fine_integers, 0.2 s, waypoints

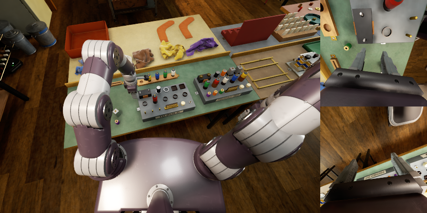R 263 -455 238, 1 -1 -100, 0 100 -1, 94. L 484 160 134, -1 0 -100, -100 -5 1, 45. Base. Head 0 62. Camera 7 -2 860, 47 0 -88, 0 -100 0
26298,-45513,23777,72,31357,-135,9400,48370,16000,13409,22682,-21616,-25,4453,0,0,0,-5,10837

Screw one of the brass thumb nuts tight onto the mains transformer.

26228,-45484,23806,-2,31426,8,9400,49078,21159,11435,23303,-21086,-101,4453,36,20,1,-145,10829
